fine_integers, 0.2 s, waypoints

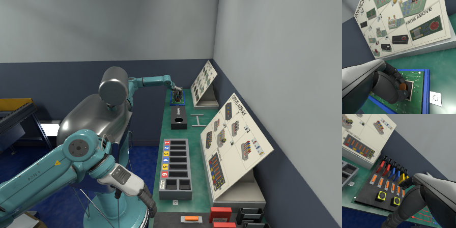R 338 -421 241, 0 0 -100, 94 -35 0, 96, tips 15 -12 123, 21 106 124, 4 106 125. L 463 662 34, 2 -2 -100, -70 -72 0, 16, tips 15 -26 124, 24 -58 125, 6 -57 125. Base. Camera 462 -702 701, -4 86 -52, 100 3 -3
33811,-42050,24064,25782,17928,42,9600,1504,-1205,12307,2121,10566,12424,405,10634,12532,46297,66182,3407,28975,-11807,397,1613,1547,-2609,12419,2418,-5756,12536,578,-5688,12473,0,0,0

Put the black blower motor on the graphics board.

33953,-41923,24085,25801,17937,41,9600,1500,-1198,12308,2123,10560,12426,403,10630,12534,46238,66198,2004,28919,-11780,274,113,1749,-3918,12114,2298,-5073,12255,622,-5174,12253,-20,-20,2
